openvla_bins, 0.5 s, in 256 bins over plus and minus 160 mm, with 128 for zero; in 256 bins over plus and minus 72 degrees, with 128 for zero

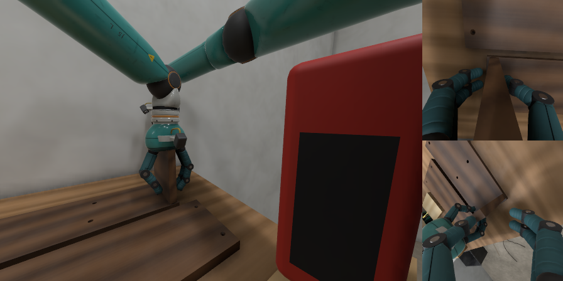R -148 5 428, 1 96 -28, 2 28 96, 55, tips 0 -37 145, 12 36 147, -12 36 146. L -102 107 338, 0 99 14, -82 8 -56, 31, tips 0 24 145, 12 -24 147, -12 -23 146. Base. Camera 200, 0 -99 -14

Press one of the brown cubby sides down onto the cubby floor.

128 136 130 127 128 129 109 128 128 128 128 128 128 128 128 128 128 132 131 129 128 128 63 128 128 128 128 128 128 128 128 128 128 128 128
